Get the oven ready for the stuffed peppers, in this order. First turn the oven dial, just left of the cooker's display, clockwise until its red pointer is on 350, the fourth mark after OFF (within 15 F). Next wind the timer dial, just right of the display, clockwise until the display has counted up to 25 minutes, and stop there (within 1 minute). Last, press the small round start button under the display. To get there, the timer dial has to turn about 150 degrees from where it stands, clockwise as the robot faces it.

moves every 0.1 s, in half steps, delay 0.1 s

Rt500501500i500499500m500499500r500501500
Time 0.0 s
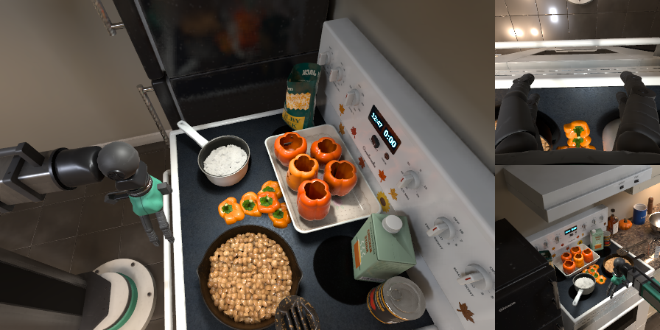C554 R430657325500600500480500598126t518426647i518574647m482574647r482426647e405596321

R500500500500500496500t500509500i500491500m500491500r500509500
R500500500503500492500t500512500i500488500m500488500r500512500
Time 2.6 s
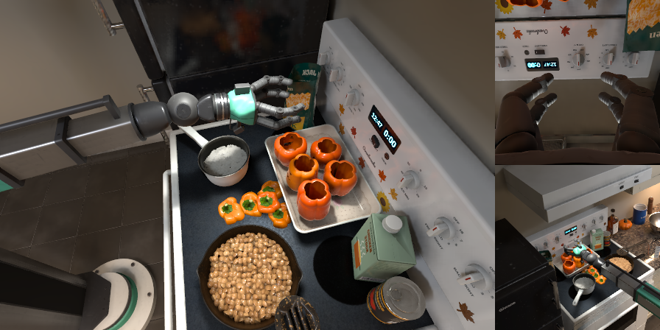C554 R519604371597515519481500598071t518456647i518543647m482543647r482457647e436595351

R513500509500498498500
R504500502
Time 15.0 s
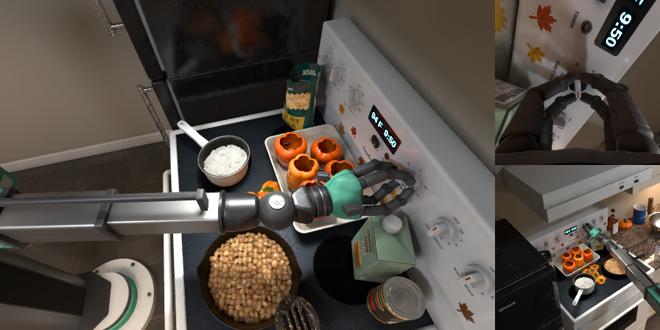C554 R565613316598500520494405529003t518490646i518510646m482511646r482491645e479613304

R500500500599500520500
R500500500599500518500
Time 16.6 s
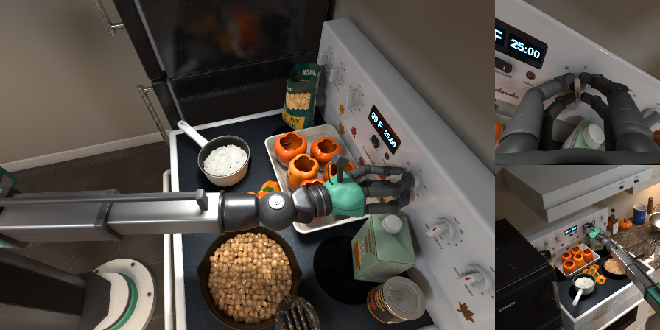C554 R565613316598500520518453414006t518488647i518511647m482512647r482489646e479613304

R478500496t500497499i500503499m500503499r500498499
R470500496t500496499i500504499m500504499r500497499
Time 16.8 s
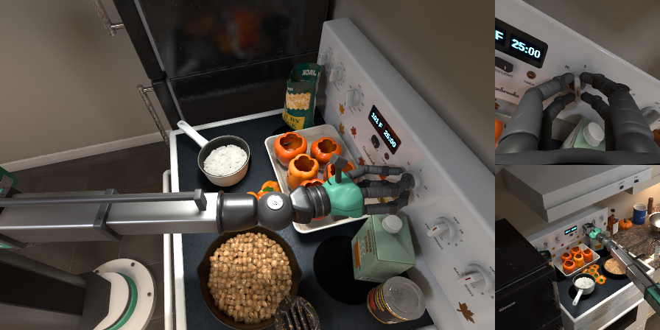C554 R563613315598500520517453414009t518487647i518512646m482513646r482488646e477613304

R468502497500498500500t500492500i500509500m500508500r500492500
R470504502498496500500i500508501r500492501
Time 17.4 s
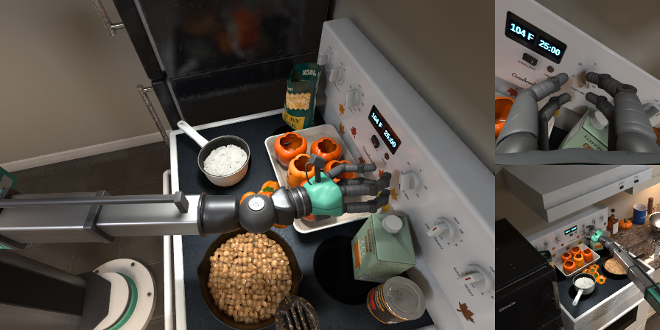C554 R554616321595504530528448419025t518479647i518520647m482521646r482480647e470613303

R489520555486474505500
R490518547488478503500
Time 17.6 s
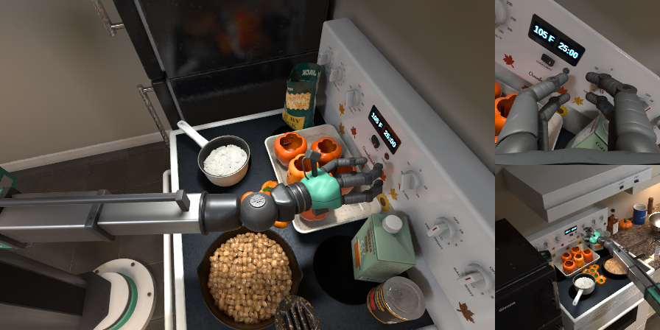C554 R553617327593507537535445424025t518479647i518520647m482521647r482480647e471613304

R493512534492484501500
R496508520494490500500
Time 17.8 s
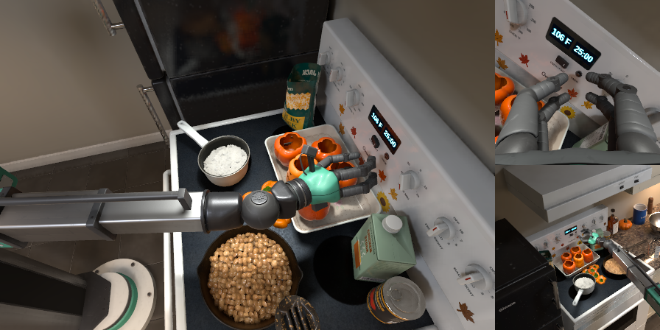C554 R552619332589510544541442430025t518479647i518520647m482521647r482479646e472613305

R499504508498496500500
hold
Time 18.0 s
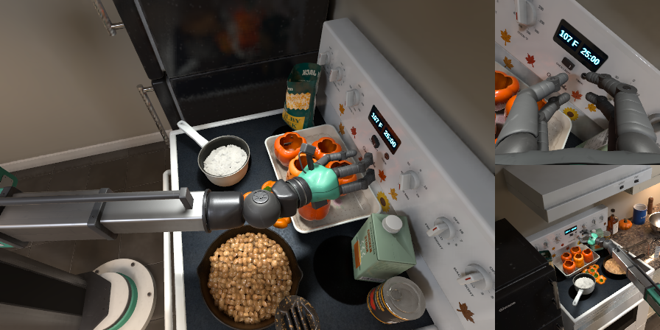C554 R552620333588510546543441431025t518479647i518520647m482521647r482479646e472614305

R500500502
hold
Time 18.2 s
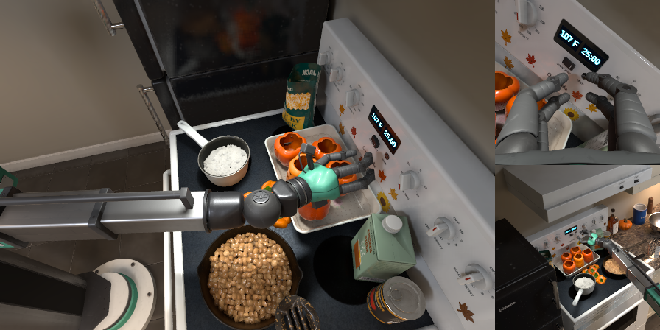C554 R552620333588511546543441431025t518479647i518520647m482521647r482479646e472614305

R500500500t500501500
Rt500510501i500498502m500498502r500502502
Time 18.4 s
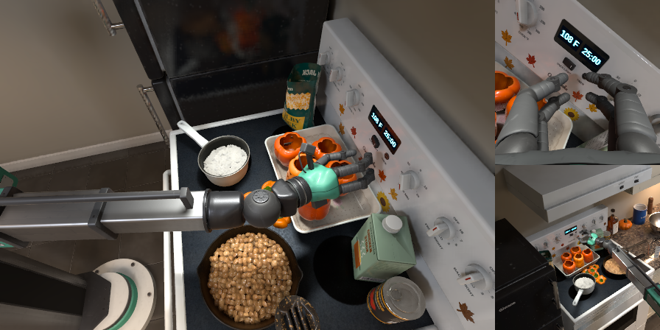C554 R552620333588511546543441431025t518479647i518520647m482521647r482479646e472613305

Rt500527500i500498506m500497506r500505505
Rt500545493i500491508m500491508r500509508
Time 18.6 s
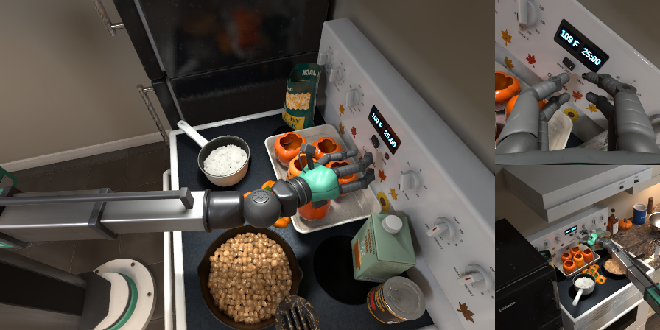C554 R552620333588511546543441431015t518489648i518520649m482520649r482480649e472613305

Rt500549485i500489506m500488506r500511507
Ri500490503m500490503r500509504
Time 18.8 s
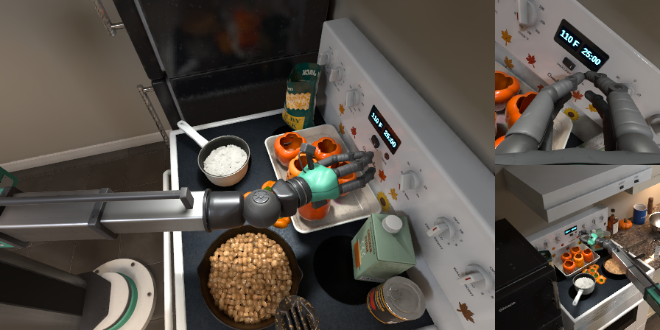C554 R552620333588511546543441431000t518515646i518523656m482516655r482484655e472613305

hold
Rt500516489i500490500m500496500r500504499
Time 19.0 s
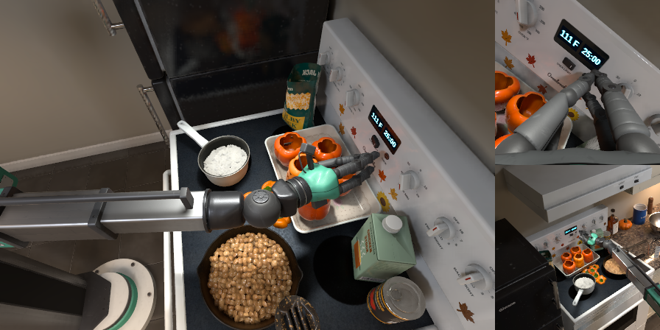C554 R552620333588511546543441431000t518521645i518530658m482511656r482489656e472613305

Rt498508494i500482496m500496496r500506496
Rt492499498i500477484m500494485r500506486
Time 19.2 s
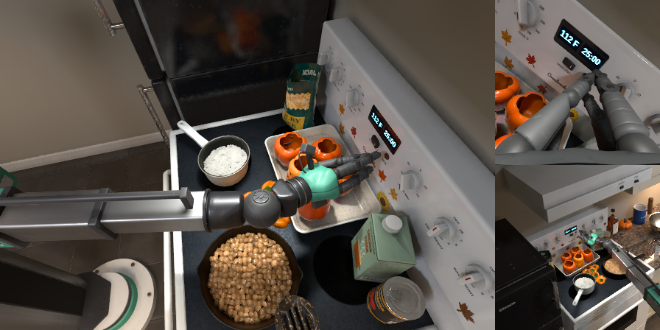C554 R552620333588511546543441431000t518521645i518531658m482508655r482492655e472613305

Rt486486500i500478465m500498467r500501466
Rt486484500i500484455m500501458r500496460
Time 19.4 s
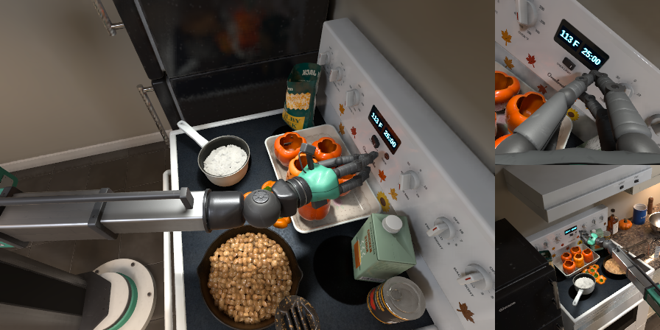C554 R552620333588511546543441431000t511517645i518522649m482507643r482495644e472613305

Rt492484501i500490464m500503465r500495465
Rt496490500m500505481r500495481
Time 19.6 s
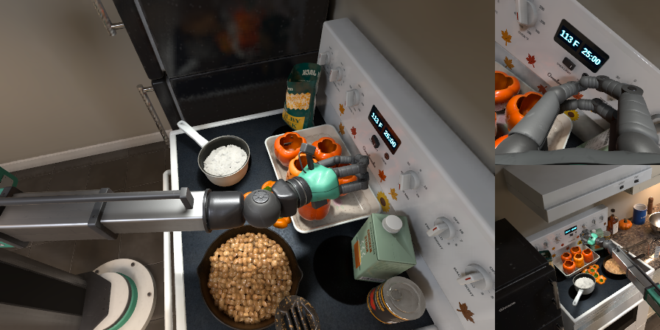C554 R552620333588511546543441431000t503504645i518509617m482507615r482492616e472613305

Rt497494500i500505497m500504494r500498496
Ri500502497m500503498r500498498
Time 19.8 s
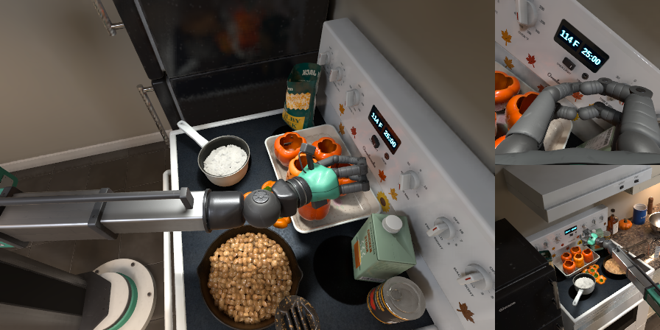C554 R552620333588511546543441431000t501500645i518512613m482510609r482490610e472613305

R502500500t499500500i500500496
R506500500t500501501i500499496
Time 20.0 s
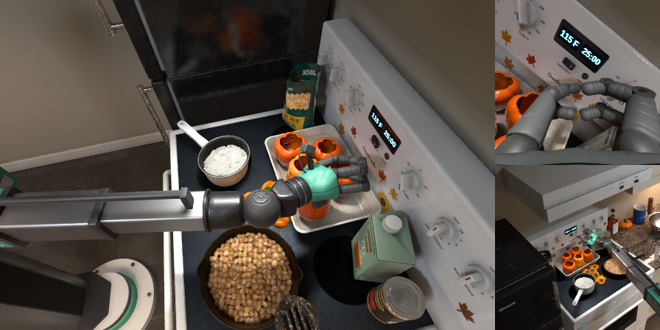C554 R552620333588511546543441431000t500499646i518513611m482511608r482489609e472613305

R514500503
R526500506t500501500
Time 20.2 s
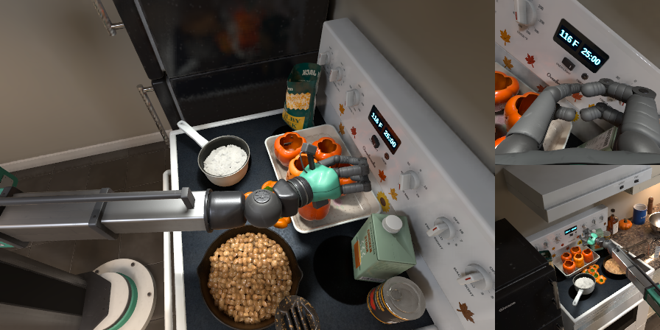C554 R553620334588511546543441431000t500500646i518512609m482511608r482489609e474613306

R534500507t500500501i500499499
R538500507
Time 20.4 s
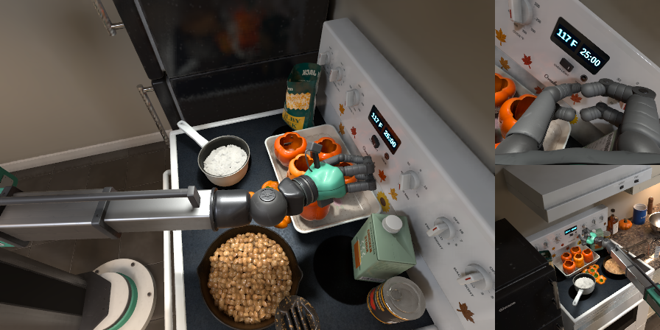C554 R557620334588511546543441431000t500500646i518512609m482511608r482489609e477613306

R534500507
R526500506
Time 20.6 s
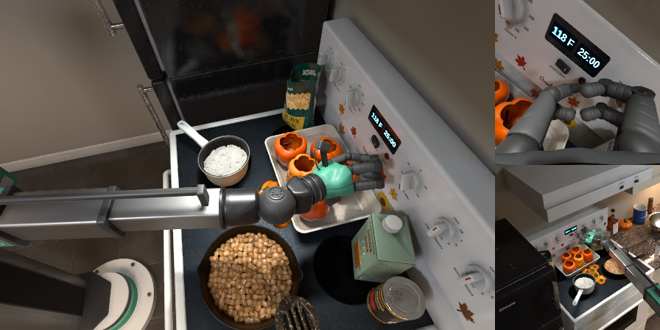C554 R561620335588511546543441431000t500500647i518511609m482511608r482489609e481613307

R518500503
R514498503
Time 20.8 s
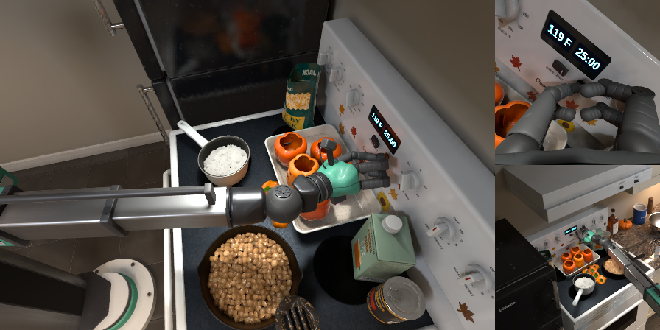C554 R563620336588511546543441431000t500500647i518511609m482511608r482489609e483613307

R512500503
R508500501
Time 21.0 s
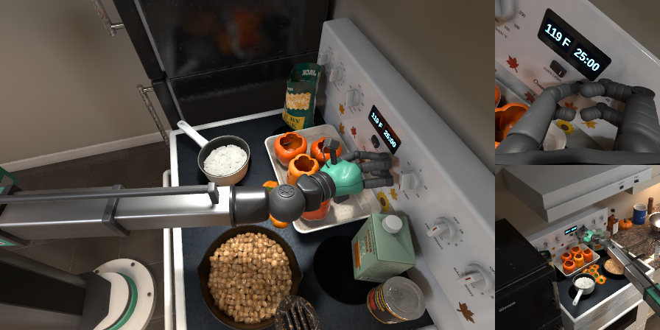C554 R564620336588511546543441431000t500500647i518511609m482511608r482489609e484614308

R508500501
Rt501501499
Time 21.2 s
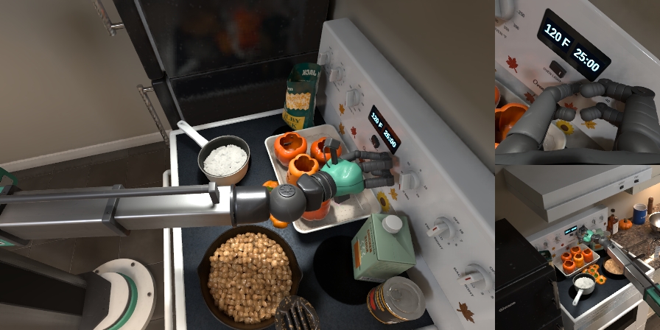C554 R564620336588511546543441431000t500499647i518511609m482511608r482489609e485614307

hold
hold
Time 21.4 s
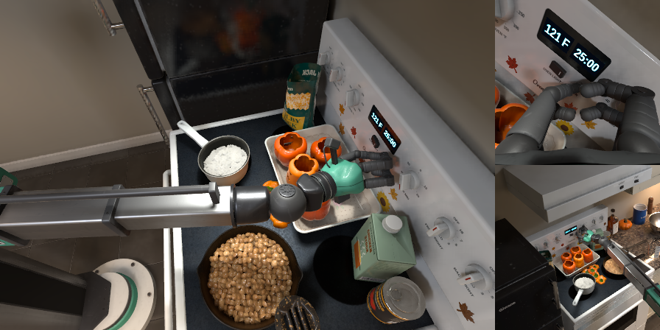C554 R564620336588511546543441431000t500499647i518511609m482511608r482489609e485614307

R498498498
R484496497500500498500
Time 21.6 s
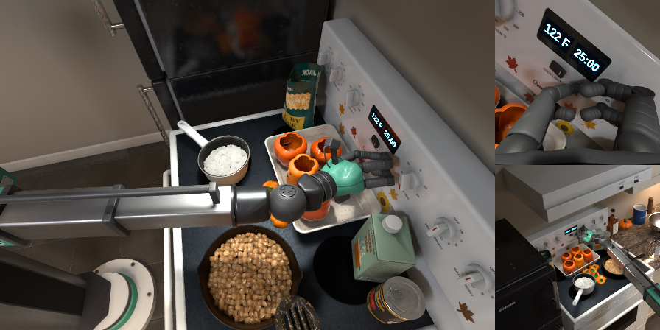C554 R564620336588510546543441431000t500499646i518511609m482511608r482489609e484613307

R460490493502500496500t500502500
R439486487502500494500t500500501
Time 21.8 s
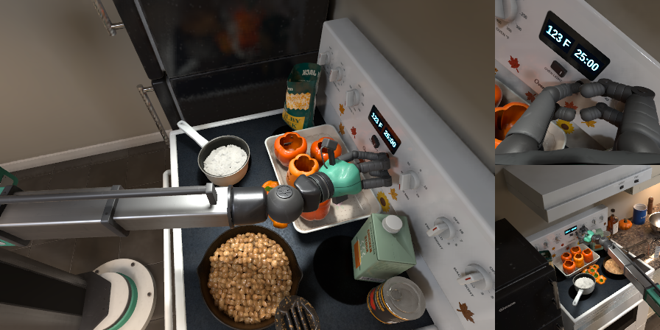C554 R560619335588509546542441431000t501500646i518511609m482511608r482489609e480613307

R417482483503500492500
R407480482505500492500
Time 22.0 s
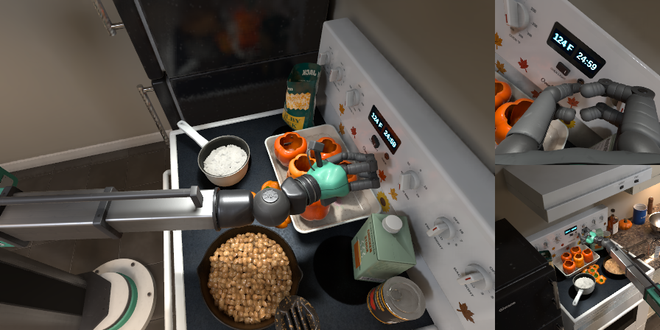C554 R551617333589506546540441430000t500500647i518511609m482511608r482489609e472613305

R413482483505500492500
R431486484502500494500
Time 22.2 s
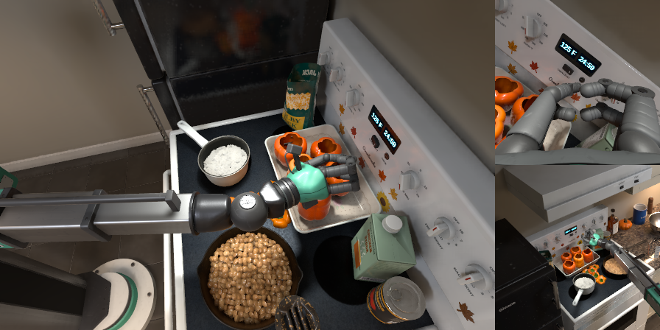C554 R541615331589502546538441429000t501500647i518511609m482511608r482489609e462613303

R455490490502500496500
R472492496
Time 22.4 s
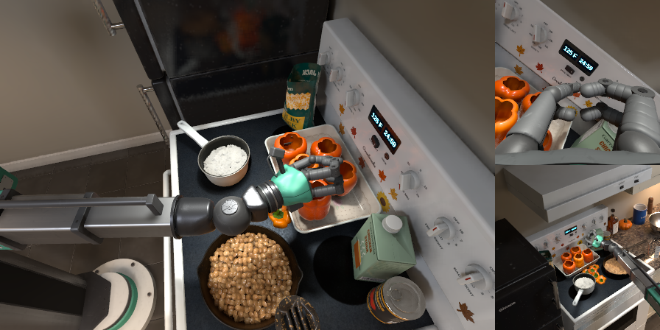C554 R536614330589501546537441428000t501500647i518511609m482511608r482489609e456613302

R486496499
hold
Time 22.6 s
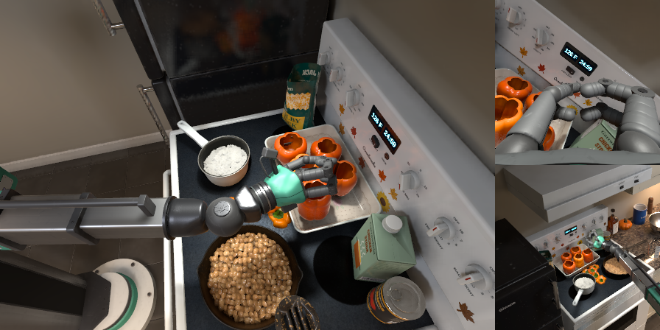C554 R534613330589500546537441428000t501500647i518511609m482511608r482489609e454613302

hold
hold
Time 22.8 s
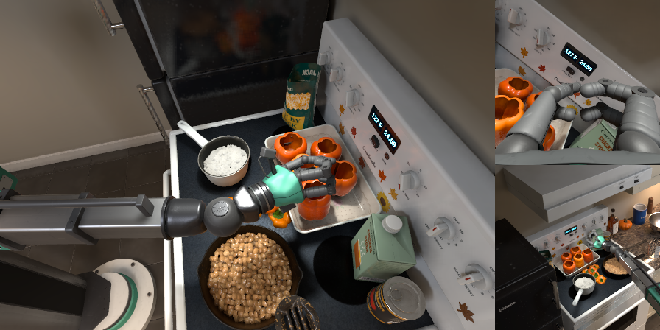C554 R534613330589500546537441428000t501500647i518511609m482511608r482489609e454613302

Rm500500501
Rt502489504i500503511m500503512r500497511
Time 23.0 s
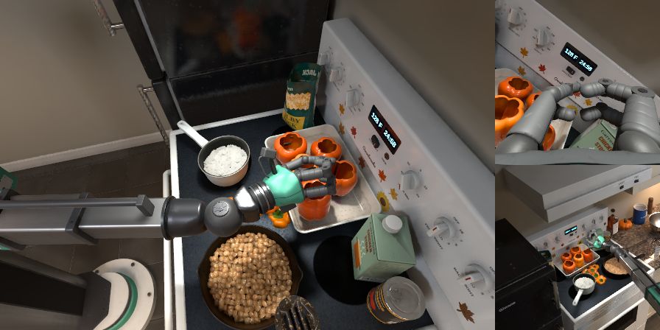C554 R534613330589500546537441428000t501500647i518511609m482511608r482489609e454613302

Rt506467507i500520531m500520531r500480531
Rt511444504i500546538m500546538r500454538
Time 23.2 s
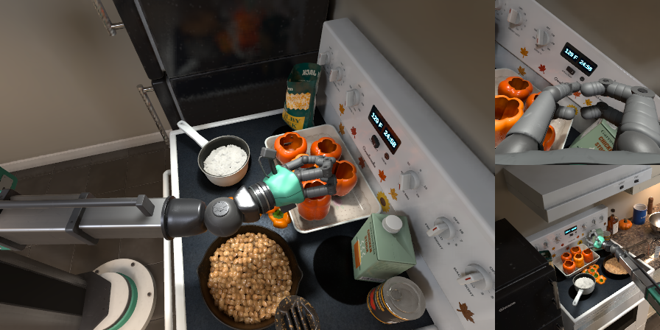C554 R534613330589500546537441428002t501495649i518513614m482513615r482487615e454613302

Rt515441497i500556526m500556526r500444526
Rt511458493i500541509m500541509r500459509
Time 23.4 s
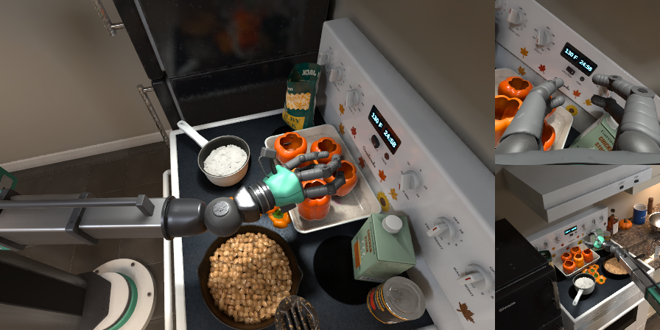C554 R534613330589500546537441428086t511448653i518551648m482551648r482450648e454613302

Rt507478493i500523499m500523499r500476499
hold
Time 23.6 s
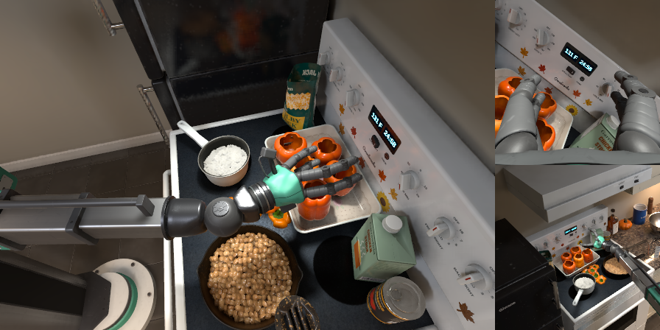C554 R534613330589500546537441428124t517429648i518569647m482570648r482431647e454613302

hold
Rr500499500
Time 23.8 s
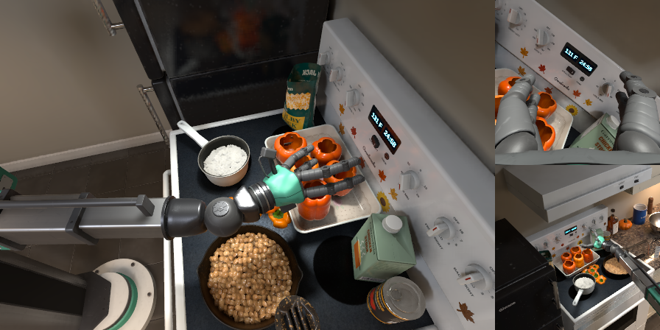C554 R534613330589500546537441428126t518427647i518573647m482574647r482426647e454613302

hold
hold
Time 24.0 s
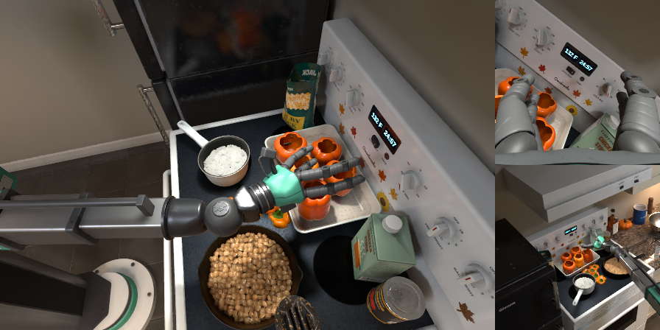C554 R534613330589500546537441428126t518426646i518574647m482574647r482426647e454613302

hold
hold
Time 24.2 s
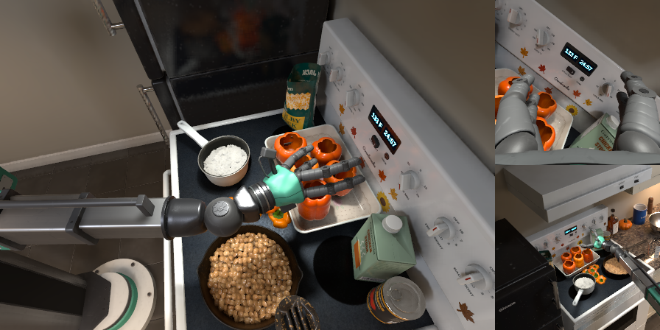C554 R534613330589500546537441428126t518426646i518574647m482574647r482426647e454613302

hold
hold
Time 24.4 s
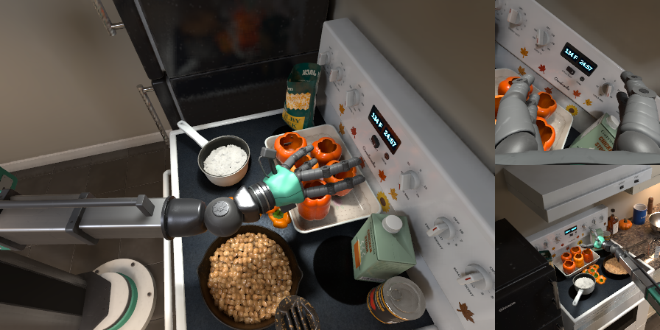C554 R534613330589500546537441428126t518426646i518574647m482574647r482426647e454613302

hold
hold
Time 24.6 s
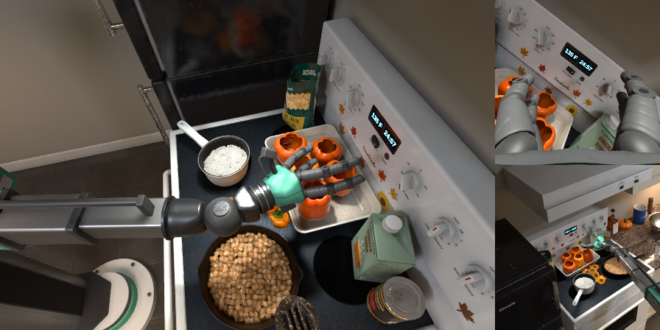C554 R534613330589500546537441428126t518426646i518574647m482574647r482426647e454613302

hold
hold
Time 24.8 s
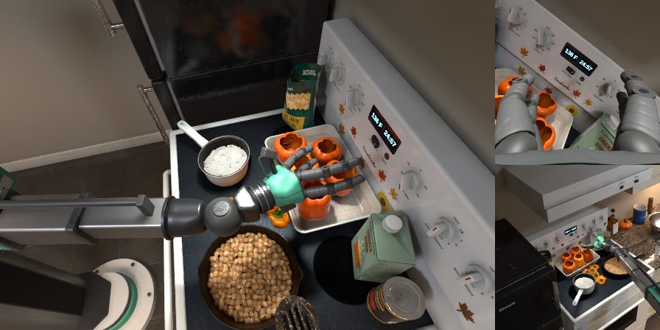C554 R534613330589500546537441428126t518426646i518574647m482574647r482426647e454613302

hold
hold
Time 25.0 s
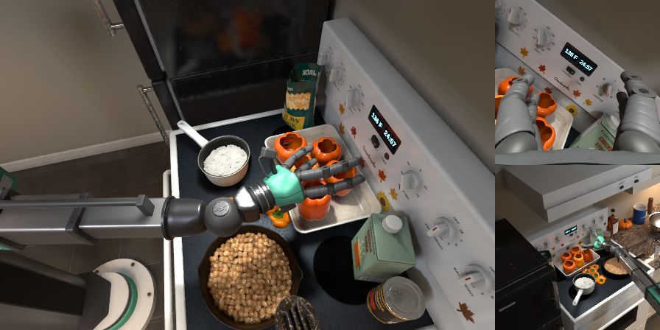C554 R534613330589500546537441428126t518426646i518574647m482574647r482426647e454613302

done
